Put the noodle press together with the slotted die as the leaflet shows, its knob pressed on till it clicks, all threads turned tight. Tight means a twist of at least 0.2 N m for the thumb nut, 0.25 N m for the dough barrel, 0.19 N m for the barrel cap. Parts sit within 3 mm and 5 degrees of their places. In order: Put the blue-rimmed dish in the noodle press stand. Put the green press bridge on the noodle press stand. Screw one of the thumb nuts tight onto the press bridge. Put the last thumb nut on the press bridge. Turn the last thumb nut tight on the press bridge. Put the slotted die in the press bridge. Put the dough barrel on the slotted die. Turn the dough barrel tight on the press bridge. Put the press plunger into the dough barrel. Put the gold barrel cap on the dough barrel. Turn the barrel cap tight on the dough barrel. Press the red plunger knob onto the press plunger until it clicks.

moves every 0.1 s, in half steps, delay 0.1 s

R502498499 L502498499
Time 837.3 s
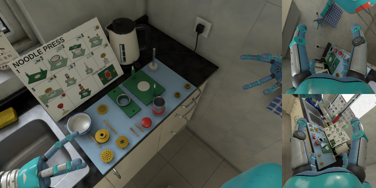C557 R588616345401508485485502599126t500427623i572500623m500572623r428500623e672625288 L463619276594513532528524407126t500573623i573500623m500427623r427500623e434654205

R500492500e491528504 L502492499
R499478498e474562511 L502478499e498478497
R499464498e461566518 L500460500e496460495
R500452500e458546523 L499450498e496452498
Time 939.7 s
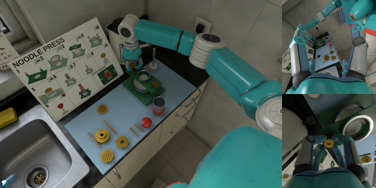C557 R491666400500600500453500412023t500482623i518500623m500518623r481500623e553610363 L438608254580513558559466427126t500573623i573500623m500427623r427500623e424642171

R500496497501598502500
R502496499501612502500i479500488m500477487r522500487
R502496499501618502500t500517491m500476487r523500487e500502500
R500496500500618500500t500518491i478500487m500476486
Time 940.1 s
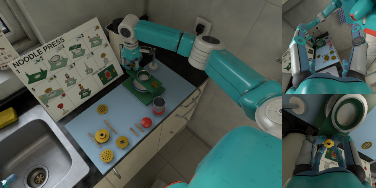C557 R491666400500600500408500461021t500483623i517500622m500517622r483500622e553612363 L438608254580513558559466427126t500573623i573500623m500427623r427500623e424642171

R500496500501618502500t500520489i475500485m500473484r526500484
R502496499501620502500t500521488i473500483m500472482r527500483
R502496499501618502500t500522486i472500481m500470480r528500481
R500496500501620502500
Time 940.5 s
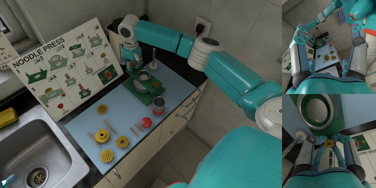C557 R491666399500600500412500547020t500484623i517500622m500517623r483500622e552614362 L438608254580513558559466427126t500573623i573500623m500427623r427500623e424642171

R500494500501620502500
R500494500501618502500t500522487
R500494500501618502500e499504498
R502494499501620502500
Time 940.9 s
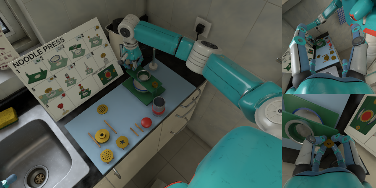C557 R491666399500600500481500598020t500484623i516500622m500517623r483500622e552616361 L438608254580513558559466427126t500573623i573500623m500427623r427500623e424642171

R502494499500620500500
R502494499500618500500
R502494499501618502500
R502494499501618502500t500519489i476500485m500474484r525500484
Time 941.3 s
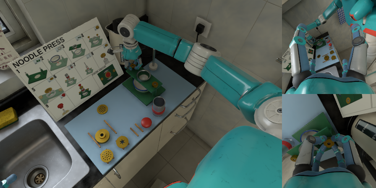C557 R491666400500600500565500576020t500484623i516500622m500517623r483500622e551618360 L438608254580513558559466427126t500573623i573500623m500427623r427500623e424642171

R502494499500612500500t500508496i489500495m500488495r511500495
R502494499502598499500t500499500i501500500m500501500r499500500e495504496
R502494499502532499500t500498500i502500500m500502500r498500500
R500496497500454500500t500497500i503500500m500503500r497500500
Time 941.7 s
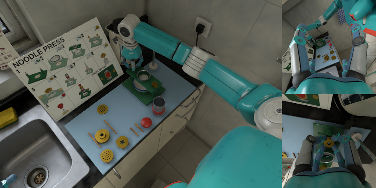C557 R491666400500600500599500513021t500483623i517500622m500518623r482500623e550620359 L438608254580513558559466427126t500573623i573500623m500427623r427500623e424642171

R500496497500406500500t500497500i503500500m500503500r497500500
R502496499500388500500
R502498499500384500500r499500500
R502498499500382500500t500498500r499500500
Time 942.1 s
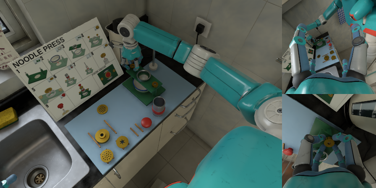C557 R491666399500600500582500557029t500479623i521500623m500521623r479500623e550619360 L438608254580513558559466427126t500573623i573500623m500427623r427500623e424642171

R502496499499382498500i501500500m500501500
R502496499499382498500r499500500
R502498499500382500500i501500500
R502498499500380500500i501500500e506484508
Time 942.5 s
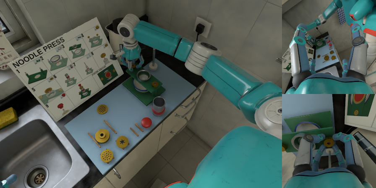C557 R491666399500600500507500600032t500477623i522500623m500522623r478500623e551617361 L438608254580513558559466427126t500573623i573500623m500427623r427500623e424642171

R502496499499382498500
R502494499499382498500
R502498499499382498500
R502498499500382500500
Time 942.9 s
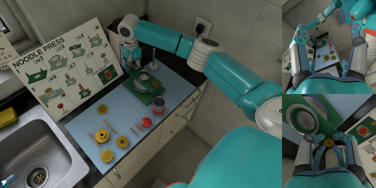C557 R491665399500600500427500568032t500477623i523500623m500523623r477500623e552614362 L438608254580513558559466427126t500573623i573500623m500427623r427500623e424642171

R502496499498380501500
R502496499499380498500
R502496499499382498500
R502498499500382500500t500503500i499500501m500497500r502500501
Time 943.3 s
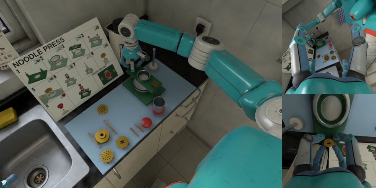C557 R491665399500600500401500485032t500477623i523500623m500523623r477500623e553612363 L438608254580513558559466427126t500573623i573500623m500427623r427500623e424642171

R502498499500390500500t500505500i496500501m500494500r504500501
R502498499500400500500t500505500i496500500r505500500
R500496500500434500500t500505500i494500500m500494500r506500500
Rt500500499i494500500m500499500r507500500
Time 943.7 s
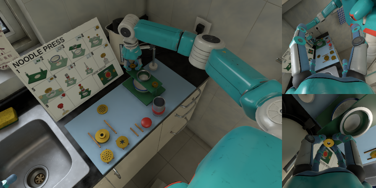C557 R491666400500600500444500417025t500481623i520500624m500519624r480500624e553611363 L438608254580513558559466427126t500573623i573500623m500427623r427500623e424642171

R502496499500496500500t500501499i499500499m500497498r502500499
Rt500509496i489500494m500487493r511500494
R502498499500502500500t500517492i477500486m500475486r523500486
R502498499500532500500t500523487i469500479m500468478r531500478
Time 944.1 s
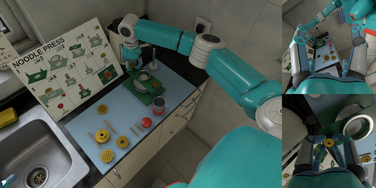C557 R491665400500600500453500412024t500481623i519500624m500519624r482500624e553611363 L438608254580513558559466427126t500573623i573500623m500427623r427500623e424642171

R502496499500572500500r530500479e500498500
R502496499500598500500m500469479
R502496499501612502500i471500481
R502496499501618502500
